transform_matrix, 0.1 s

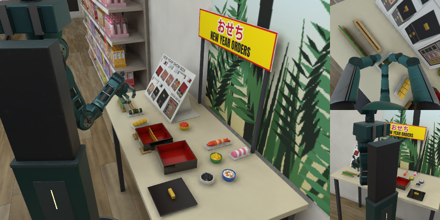R 507 -213 106, 48 -36 -80, -68 -73 -8, 22, tips 0 -19 152, 17 10 152, -17 10 153. Base. Camera -883 -421 810, 87 0 -49, -1 -100 -2
matrix: 0.557 -0.679 0.478 0.507 -0.583 -0.729 -0.358 -0.213 0.592 -0.080 -0.802 0.106; gripper: 0.022; thumb: 0.000 -0.019 0.152; index: 0.017 0.010 0.152; middle: -0.017 0.010 0.153
base: 0.000 0.000 0.000

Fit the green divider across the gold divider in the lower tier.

matrix: 0.678 -0.664 0.314 0.532 -0.634 -0.745 -0.208 -0.190 0.372 -0.058 -0.926 0.091; thumb: 0.000 -0.020 0.152; middle: -0.016 0.010 0.153
